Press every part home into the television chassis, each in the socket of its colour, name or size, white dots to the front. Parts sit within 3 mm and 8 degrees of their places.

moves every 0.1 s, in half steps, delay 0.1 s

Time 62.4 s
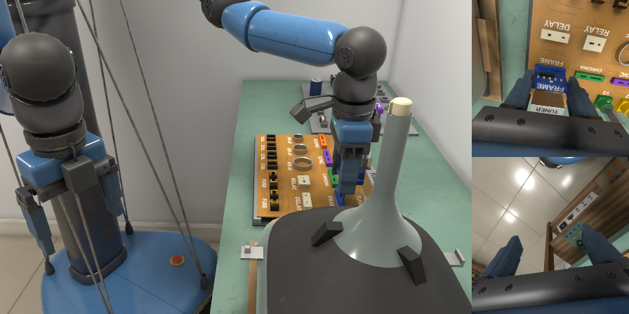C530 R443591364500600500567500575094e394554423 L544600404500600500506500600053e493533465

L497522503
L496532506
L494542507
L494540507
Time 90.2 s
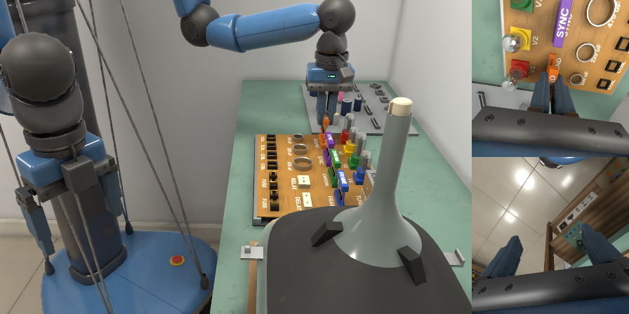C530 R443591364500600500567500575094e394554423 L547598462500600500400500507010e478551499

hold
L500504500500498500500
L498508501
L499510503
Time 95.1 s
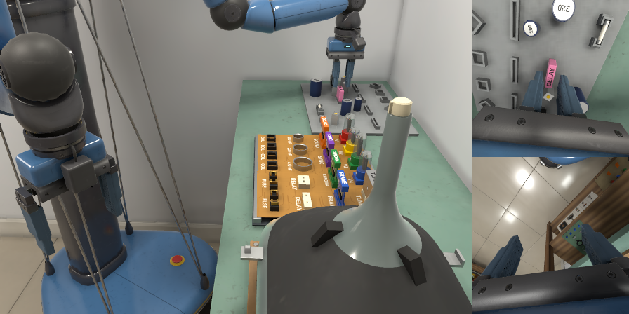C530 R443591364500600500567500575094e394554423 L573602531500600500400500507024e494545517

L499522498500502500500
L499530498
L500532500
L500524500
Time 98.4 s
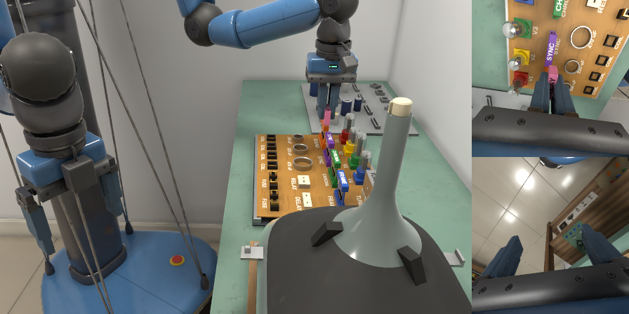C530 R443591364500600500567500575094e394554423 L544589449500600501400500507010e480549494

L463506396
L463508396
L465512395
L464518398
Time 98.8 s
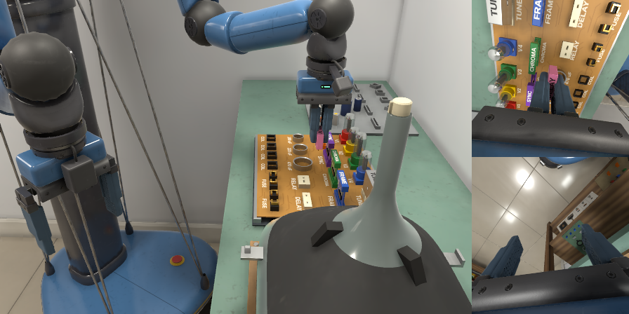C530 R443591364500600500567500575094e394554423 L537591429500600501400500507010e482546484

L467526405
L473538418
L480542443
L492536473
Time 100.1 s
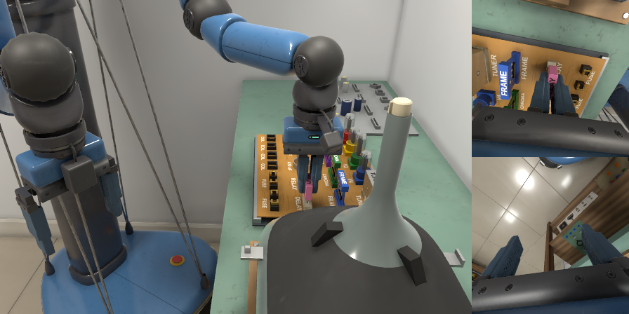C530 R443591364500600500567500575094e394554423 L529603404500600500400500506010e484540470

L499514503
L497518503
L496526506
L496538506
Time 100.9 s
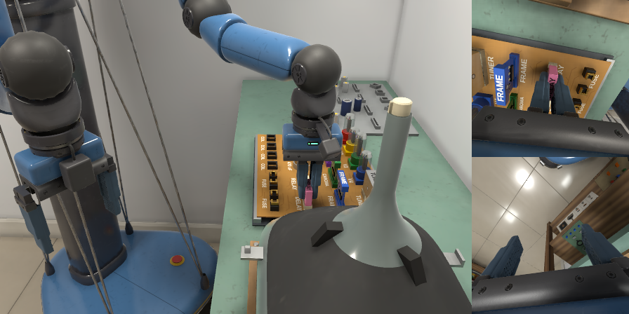C530 R442591364500600500567500575094e394554424 L529606404501600499400501506010e484539470

hold
L496522506
L497510503
L498502501
L498496501
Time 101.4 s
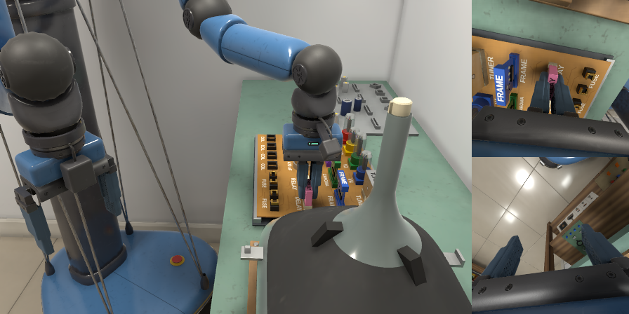C530 R443591364500600500567500575094e394554424 L529606404501600500400501506010e484540470

hold
hold
L498496501501500502511
hold
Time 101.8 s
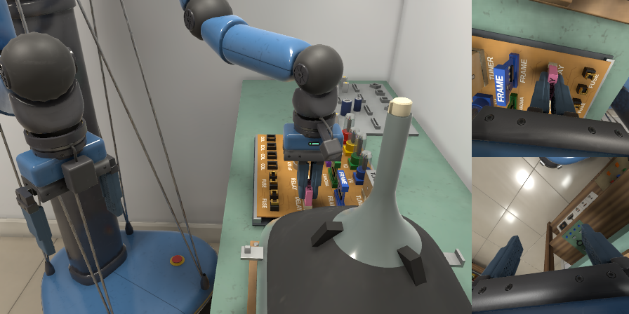C530 R443591364500600500567500575094e394554423 L529606404500600500400500506010e484540470

hold
hold
hold
hold
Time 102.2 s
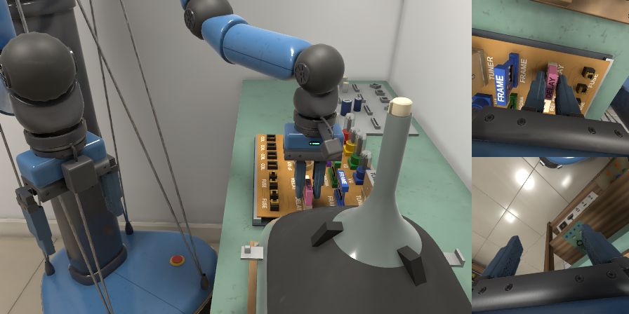C530 R443591364500600500567500575094e394554423 L529606404499600500400499506021e484540470

L500498500
L502488499
L501476502
L502464510
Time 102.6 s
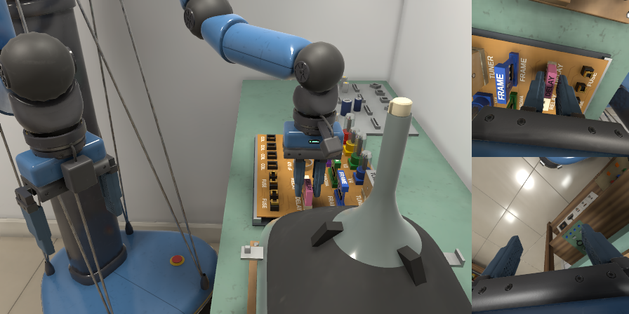C530 R443591364500600500567500575094e394554423 L529605404499600500400499506021e484540470

L506458522500504500500
L513464547500512500500
L521474574500518500518
L527482593500522500500
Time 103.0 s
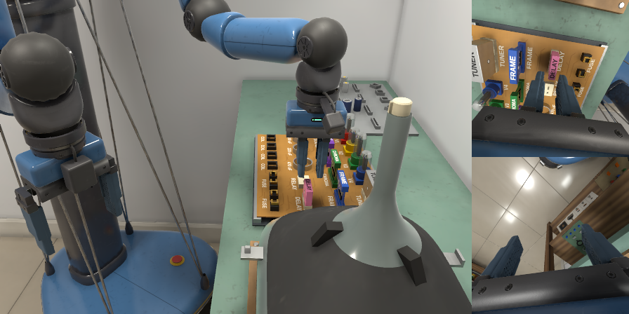C530 R443591364500600501567500575094e394554423 L530597410500600500400500510021e483542474

L528488599502526499500
L529492601502528499500
L530494603500528500500
L530496603500528500500
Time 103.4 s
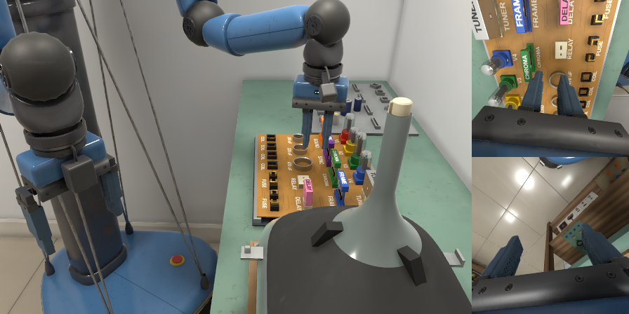C530 R443591364500600500567500575094e394554423 L537593431500600500404500529033e480547486

L529498601502530499500
L529500601502532499500
L531500602502532499500
L531500602502532499500
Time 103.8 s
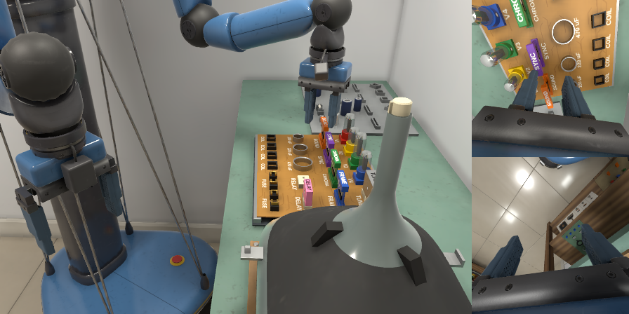C530 R443591364500600500567500575094e394554423 L543593453500600499413500550039e477550496

L529500601502534499500
L529500601503534501500
L531500600503532501500
L531502602500534500500
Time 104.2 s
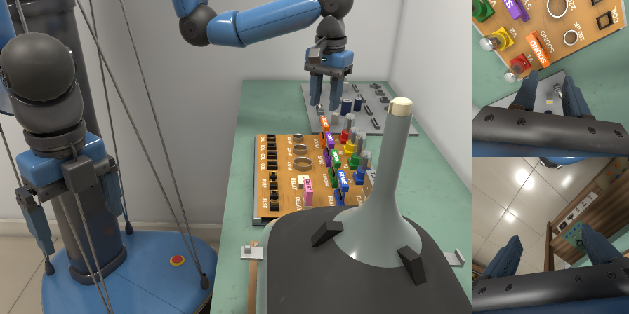C530 R443591364500600500567500575094e394554423 L550593476500600500428500570039e477551503

L530502603500534500500
L529502601502532499500
L531502600502532499500
L531504600502534499500
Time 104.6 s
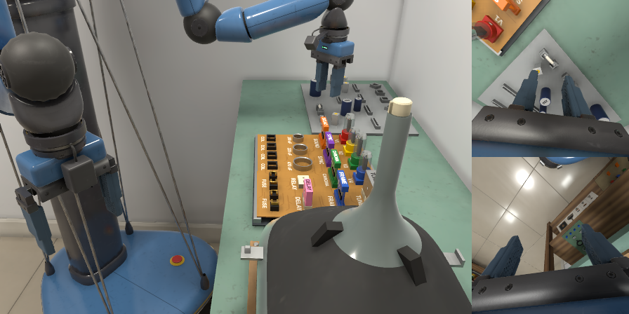C530 R443591364500600500567500575094e394554423 L556593498500600499448500585039e479551508

L531504602502534499500
L531504602502532499500
L529506601502530499500
L529508601502530499500
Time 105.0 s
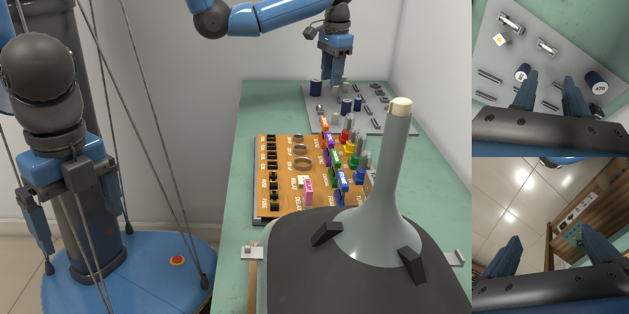C530 R443591364500600500567500575094e394554423 L563594521500600500471500596039e485549513

L531508600500528500500
L531510600500528500500
L530514599502526499500
L526520591502522499500
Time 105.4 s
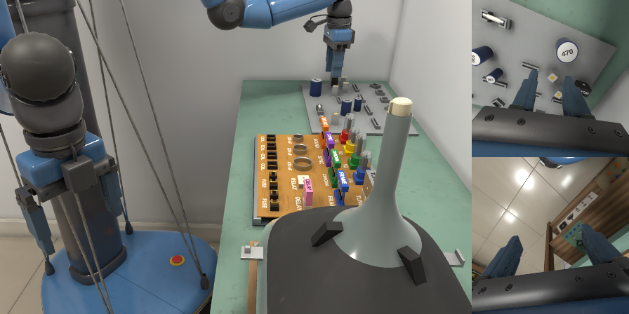C530 R443591364500600500567500575094e394554423 L570596543500600499492501600039e493545521

L522522576502518499500
L516522550502512499500
L509520524502506499500
hold
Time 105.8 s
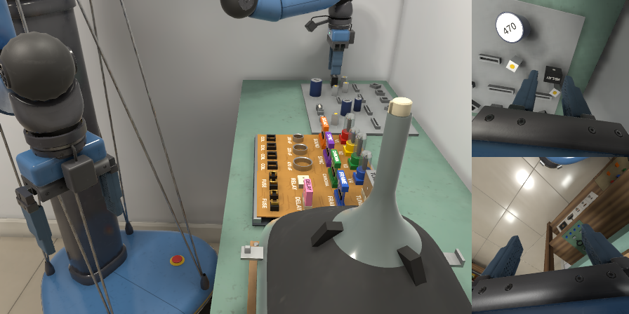C530 R443591364500600500567500575094e394554423 L574601559500600500505500600039e501540529

L500502500
hold
hold
L502512499
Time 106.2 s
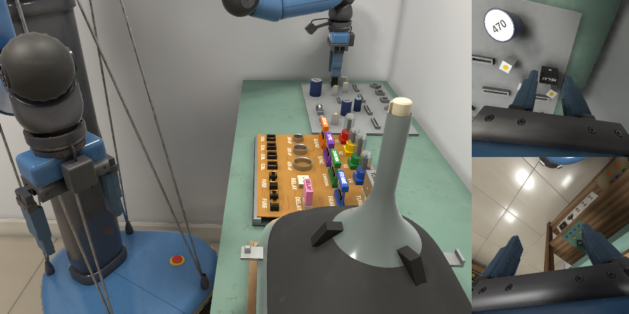C530 R443591364500600500567500575094e394554423 L575603561500600500507500600039e501540529

L503526497
L501530497
L500528500
L500518500
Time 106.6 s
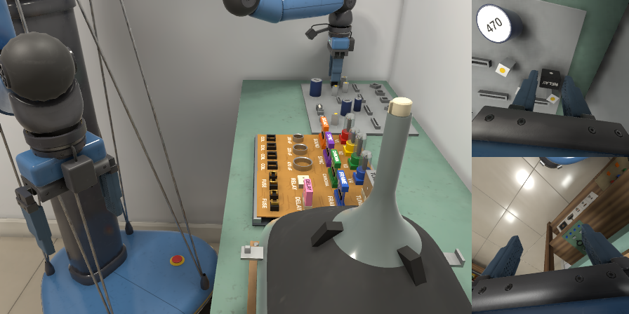C530 R443591364500600500567500575094e394554423 L575607560500600500507500600039e502539529

hold
hold
L499498498500500500460
hold
L500500500
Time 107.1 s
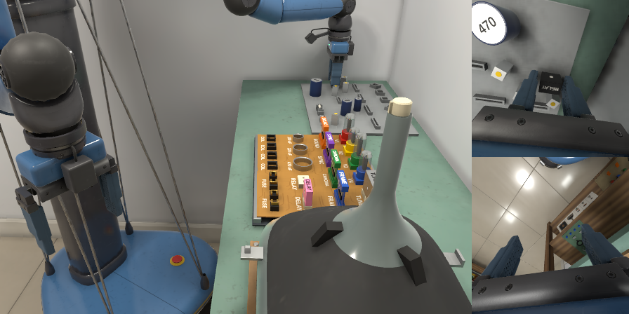C530 R443591364500600500567500575094e394554423 L575610560500600500507500600039e502539529

hold
hold
hold
L498498501
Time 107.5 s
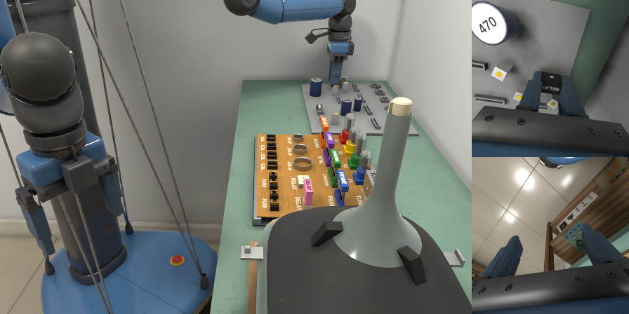C530 R443591364500600500567500575094e394554423 L575610560500600500507500600028e502539529

L498488501
L498476496
L494464478
L487456458
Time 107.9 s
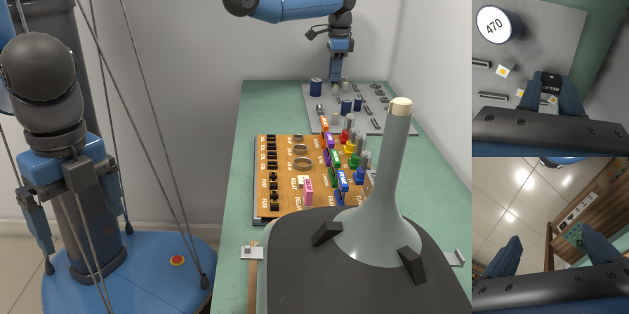C530 R443591364500600500567500575094e394554423 L575607560500600500507500600028e501540529

L477458431
L469466409
L467474399
L466478397498500501500
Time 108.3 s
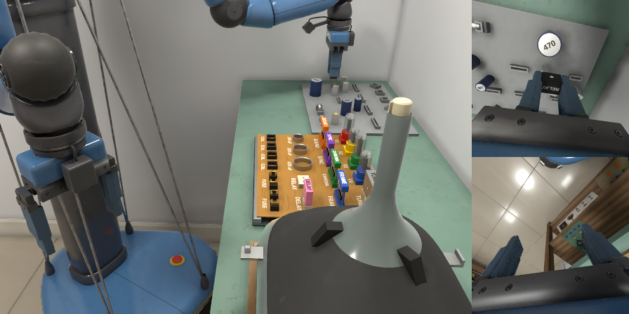C530 R443591364500600500567500575094e394554423 L569598543500600501507499600028e494545522

L466482397
L467486394
L466488392
L465488395
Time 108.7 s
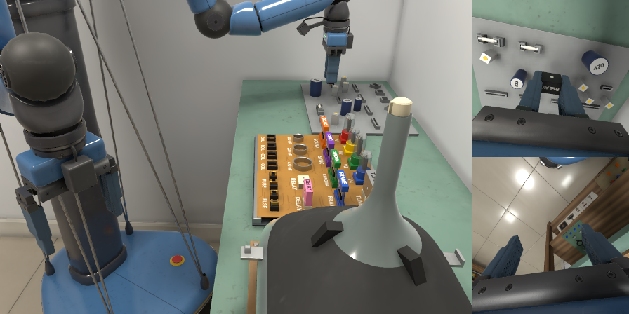C530 R443591364500600500567500575094e394554423 L562594520500600500507500600028e485549513

L465490395
L466492392
L466492392
L467492394
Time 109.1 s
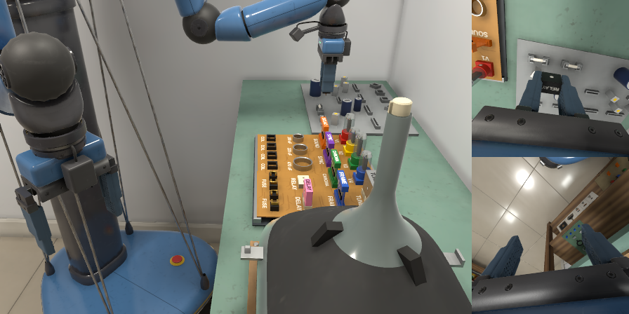C530 R443591364500600500567500575094e394554423 L555592500500600501507499600028e478551508

L467494394
L467494394
L467496394
L466496392
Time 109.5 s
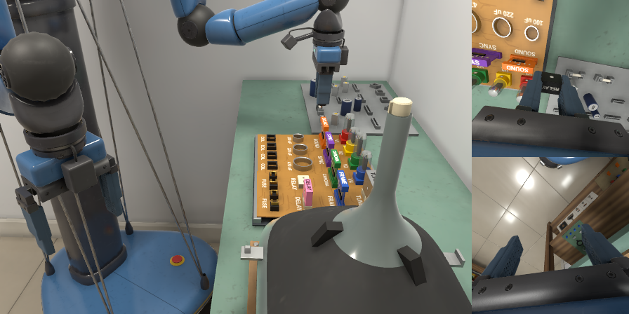C530 R443591364500600500567500575094e394554423 L547590474500600501507499600028e475552503

L466500392
L466502392
L469504393
L467508394
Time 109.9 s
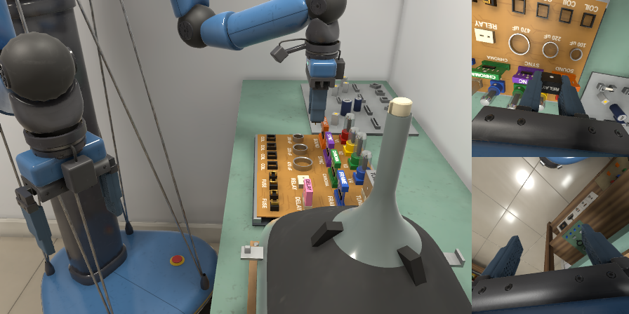C530 R443591364500600500567500575094e394554423 L540590453500600501507499600028e476551497

L467514394
L469522398
L473536411
L479546430
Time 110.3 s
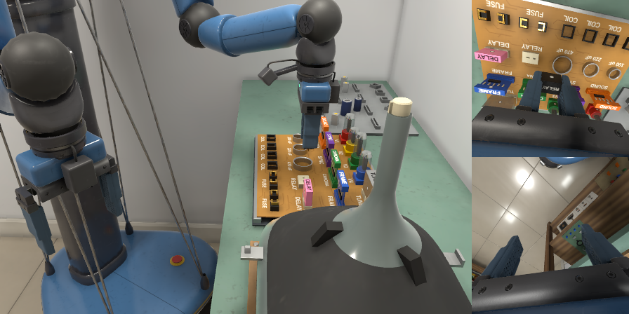C530 R443591364500600500567500575094e394554423 L533593431500600501507499600028e478548487

L488542459
L497532484
L500518496
L500506500
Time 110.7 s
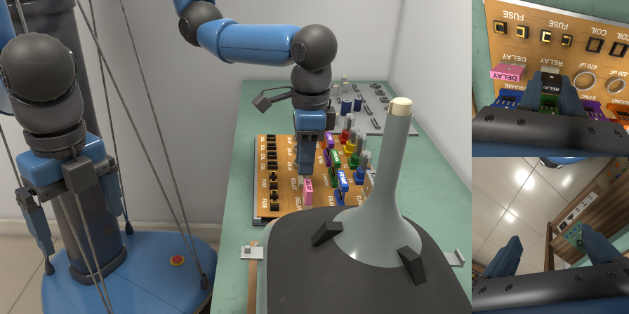C530 R443591364500600500567500575094e394554423 L530602421500600501507499600028e479546482

hold
hold
L502504499500498500500
L502508499
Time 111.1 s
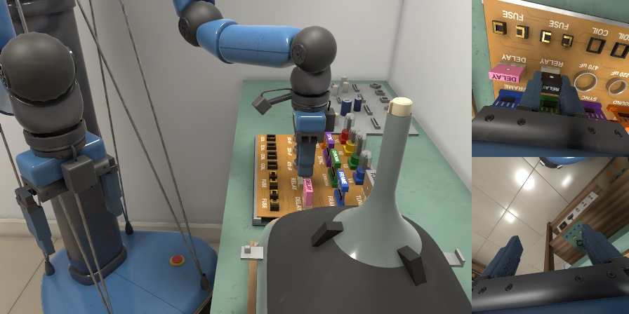C530 R443591364500600500567500575094e394554424 L530603420500600500506500600028e479546482

L500510500
L500510500
L499516503
L497522503
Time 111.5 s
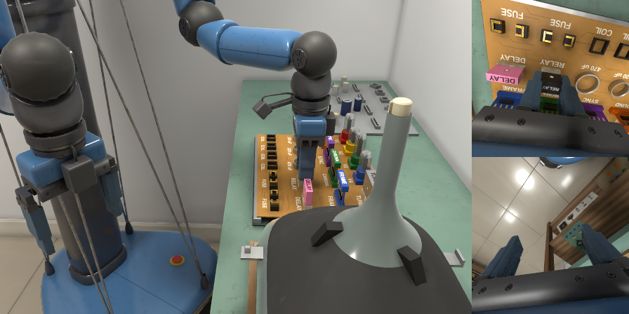C530 R443591364500600500567500575094e394554423 L530605420500600500506500600028e479546482

L495532504
L494542507
L494542507
hold
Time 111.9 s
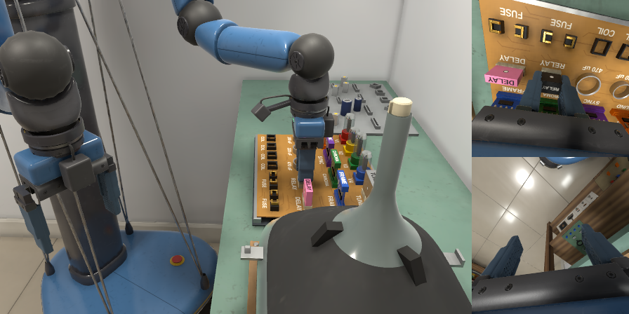C530 R442591365500600500567500575094e394554424 L530606420502600499506501600028e479546482

hold
hold
L495520504
L497508503
L499502503
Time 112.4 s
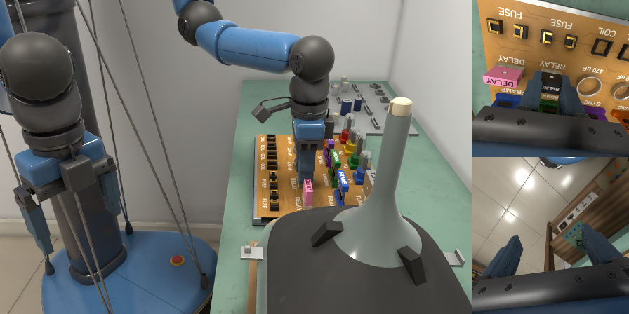C530 R442591364500600500567500575094e394554424 L530607420501600499506501600028e479546482

L498496501
hold
L498494501
hold
hold
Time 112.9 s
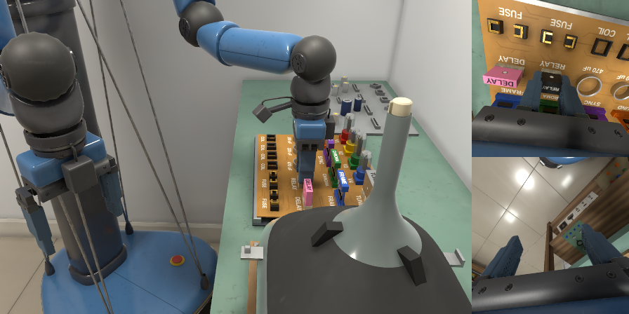C530 R443591364500600500567500575094e394554423 L530607420500600500506500600028e479547482

L498494501500500500510
hold
hold
hold
L500494500
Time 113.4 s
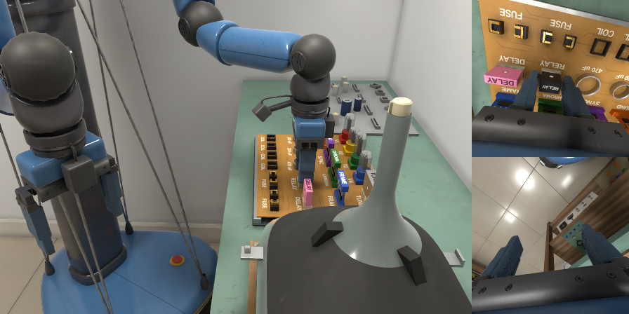C530 R443591364500600500567500575094e394554423 L530606420500600500506500600038e479546482

L500484500
L503472505
L503464516
L507464539
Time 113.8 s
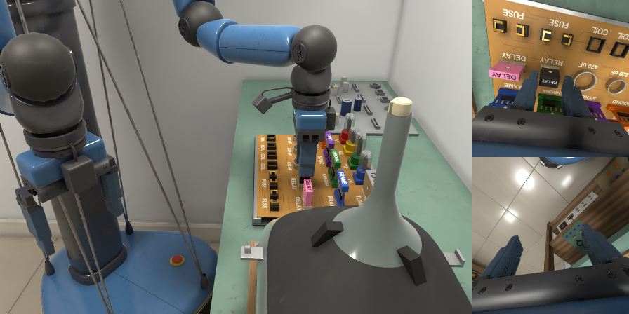C530 R443591364500600501567500575094e394554424 L530602421500600500506500600038e479547483

L513472567
L518482587501500502507
L522488596
L524490601
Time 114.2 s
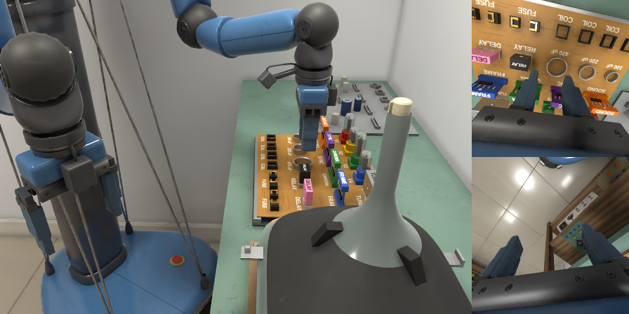C530 R443591364500600501567500575094e394554423 L533596436500600499506501600038e477549490

L523492602
L521494603
L521496603502500499500
L523498602
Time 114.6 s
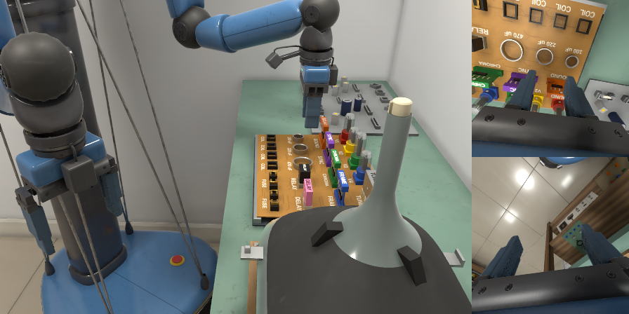C530 R443591364500600501567500575094e394554423 L538594459499600499506501600045e473552499

L523498602
L523498602
L523500604
L525500603
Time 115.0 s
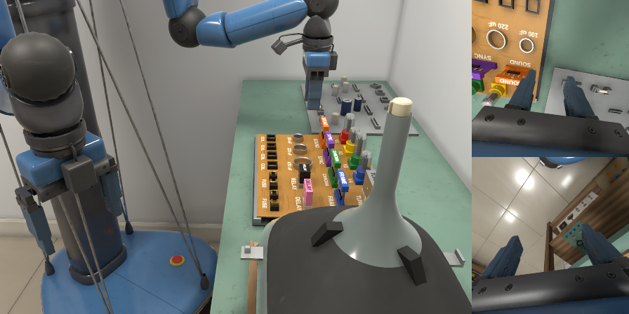C530 R443591364500600500567500575094e394554423 L543594479500600499506501600045e469553505

L524500601
L523500602
L523502604502502499500
L525502603
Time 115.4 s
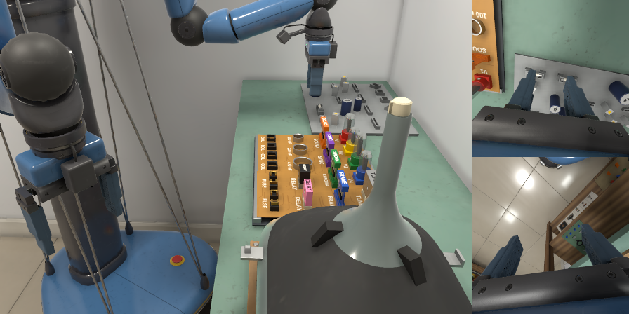C530 R443591364500600500567500575094e394554423 L548594501500600499506501600045e470553509

L525504603
L524506601
L525508603
L523512597
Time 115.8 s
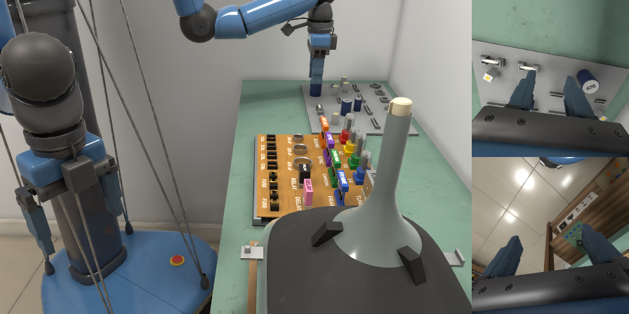C530 R443591364500600500567500575094e394554423 L553595524500600499507501600045e475552513

L520514586
L515516566
L509518540
L504514518
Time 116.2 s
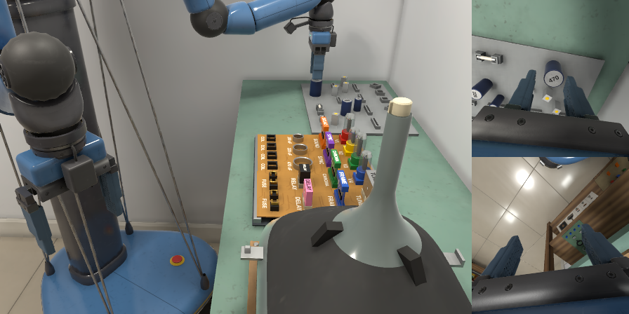C530 R443591364500600500567500575094e394554423 L557599543500600499507501600045e481550518

hold
hold
L502500499
hold
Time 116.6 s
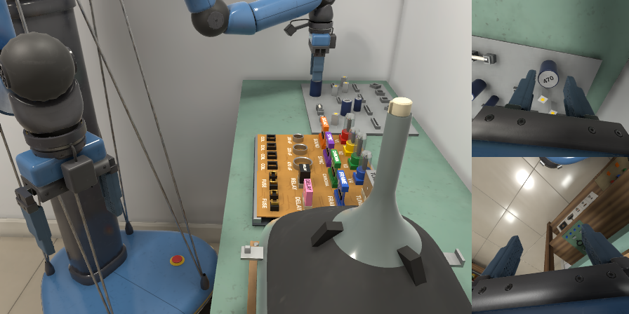C530 R443591364500600500567500575094e394554423 L557600545500600500507500600045e482550519

hold
L501514497
L502528495
L501534497
L500532500
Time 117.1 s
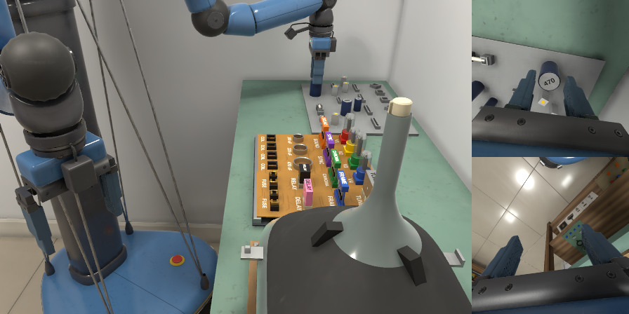C530 R443591364500600500567500575094e394554423 L558603544500600500507500600045e482550519

L500520500
hold
hold
L500498500500500500460
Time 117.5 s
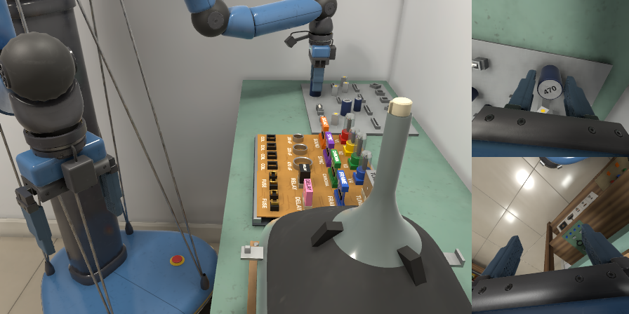C530 R443591364500600500567500575094e394554423 L558608544500600500507500600045e482550519

L498500501500500500460
L500500500500500500460
hold
L500498500500500500460
hold
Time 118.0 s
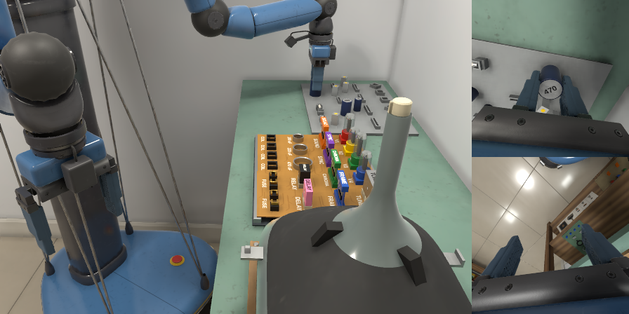C530 R443591364500600500567500575094e394554423 L558608544500600500507500600033e482550519

hold
L498490496
L497478488
L490472465
L484472437
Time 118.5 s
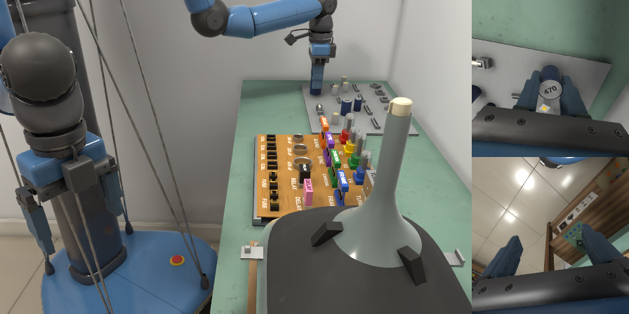C530 R443591364500600500567500575094e394554423 L558605543500600500507500600033e481550518

L479476415
L476480405
L476484401
L476486399
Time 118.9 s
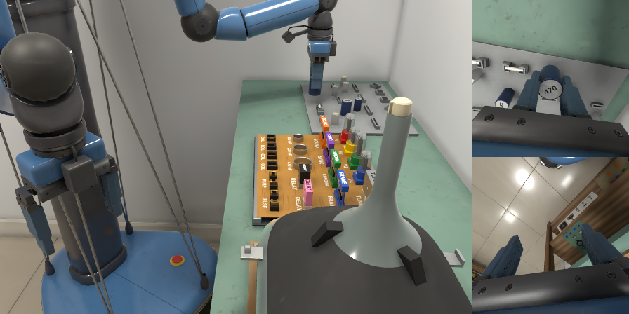C530 R443591364500600500567500575094e394554423 L553600526500600500507500600033e475552513

L476488399
L476490401
L477492398
L477492398
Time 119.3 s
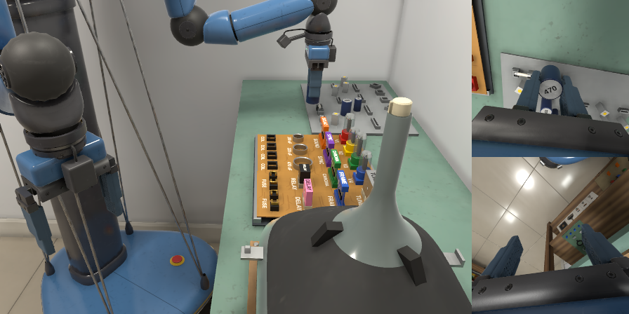C530 R443591364500600500567500575094e394554423 L548597504500600501507499600033e469553509

L476494399
L476494399
L476494399
L476496399
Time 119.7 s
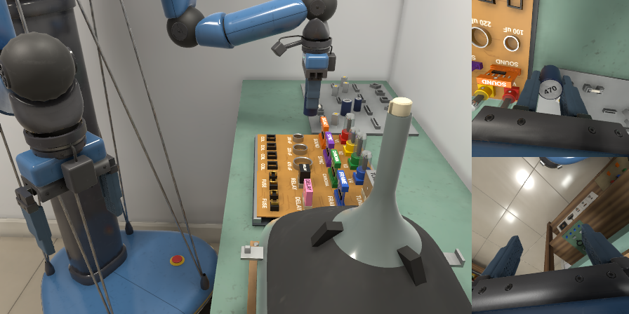C530 R443591364500600500567500575094e394554423 L543596482500600501507499600033e468553506

L477498398
L479498397
L477500398
L478504400
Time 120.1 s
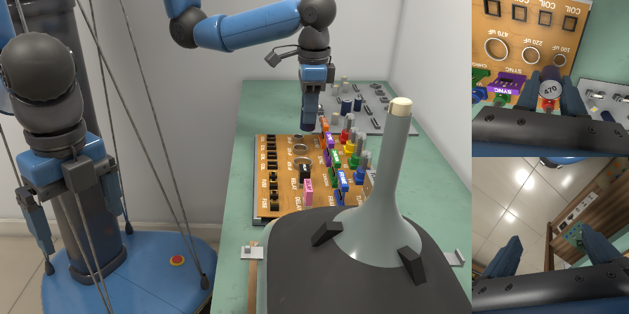C530 R443591364500600500567500575094e394554423 L537595460500600501507499600033e471552501

L478510409
L483514424
L491520451
L494520478
